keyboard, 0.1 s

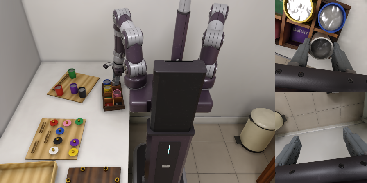R 456 960 1243, 0 100 0, -100 0 -1, 94. L -141 1003 1228, -17 98 -6, -28 1 96, 48. Base. Camera 1072, 1 67 74, 100 -1 0

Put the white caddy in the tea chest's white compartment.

L> f1 s1 x5
